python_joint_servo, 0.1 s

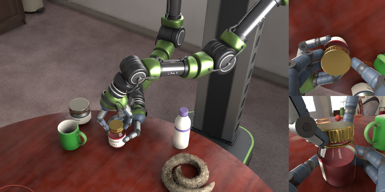R joints -1 -6 86 93 -39 -3, 635 -150 43, 99 -1 -14, -2 -100 0, 53, tips 0 -34 144, 12 36 146, -12 36 146. L joints -32 38 66 9 -65 168, 641 -152 100, -1 0 -100, 72 -69 0, 47, tips 0 32 145, 12 -31 147, -12 -32 147. Torso joints 566. Camera 1340 385 950, -66 -40 -63, -51 86 0
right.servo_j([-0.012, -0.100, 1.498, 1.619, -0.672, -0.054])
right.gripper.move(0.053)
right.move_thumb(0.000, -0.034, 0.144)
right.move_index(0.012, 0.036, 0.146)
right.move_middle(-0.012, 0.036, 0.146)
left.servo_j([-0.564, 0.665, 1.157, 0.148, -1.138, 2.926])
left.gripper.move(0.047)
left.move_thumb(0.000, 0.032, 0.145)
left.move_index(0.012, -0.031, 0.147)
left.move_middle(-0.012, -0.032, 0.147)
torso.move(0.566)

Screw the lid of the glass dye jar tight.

right.servo_j([0.000, -0.099, 1.497, 1.612, -0.700, -0.059])
right.gripper.move(0.039)
right.move_thumb(0.000, -0.003, 0.134)
right.move_index(0.012, 0.007, 0.138)
right.move_middle(-0.012, 0.007, 0.138)
left.servo_j([-0.559, 0.666, 1.152, 0.199, -1.146, 2.835])
left.gripper.move(0.030)
left.move_thumb(0.000, 0.013, 0.140)
left.move_index(0.012, -0.017, 0.143)
left.move_middle(-0.012, -0.017, 0.143)
